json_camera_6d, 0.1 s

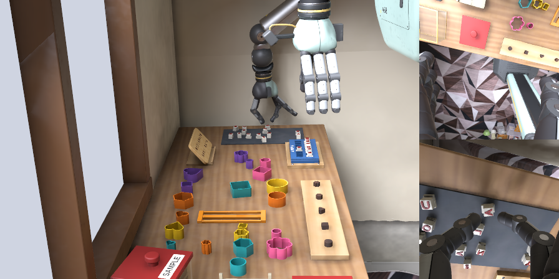R 210 -76 2222, 11 93 35, 97 -18 17, 20, tips 0 -20 145, 23 100 132, 0 18 146, -23 100 132. L 199 -86 1165, 5 94 33, -8 -33 94, 126, tips 0 76 145, 23 -74 147, 0 -74 147, -23 -74 147. Base. Camera 726, -5 -94 -33
{"right": {"position": [0.210, -0.076, 2.222], "rotation": [-0.225, -0.321, 0.920, 0.968, -0.181, 0.174], "gripper": 0.020, "thumb": [0.000, -0.020, 0.145], "index": [0.023, 0.100, 0.132], "middle": [0.000, 0.018, 0.146], "ring": [-0.023, 0.100, 0.132]}, "left": {"position": [0.199, -0.086, 1.165], "rotation": [-0.996, 0.075, -0.057, -0.079, -0.329, 0.941], "gripper": 0.126, "thumb": [0.000, 0.076, 0.145], "index": [0.023, -0.074, 0.147], "middle": [0.000, -0.074, 0.147], "ring": [-0.023, -0.074, 0.147]}, "base": [0.000, 0.000, 0.000]}

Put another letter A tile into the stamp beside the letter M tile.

{"right": {"position": [0.210, -0.074, 2.223], "rotation": [-0.224, -0.322, 0.920, 0.968, -0.181, 0.173], "gripper": 0.020, "thumb": [0.000, -0.020, 0.145], "index": [0.023, 0.103, 0.128], "middle": [0.000, 0.018, 0.146], "ring": [-0.023, 0.103, 0.128]}, "left": {"position": [0.198, -0.086, 1.165], "rotation": [-0.996, 0.075, -0.057, -0.079, -0.330, 0.941], "gripper": 0.126, "thumb": [0.000, 0.076, 0.145], "index": [0.023, -0.074, 0.147], "middle": [0.000, -0.074, 0.147], "ring": [-0.023, -0.074, 0.147]}, "base": [0.000, 0.000, 0.000]}
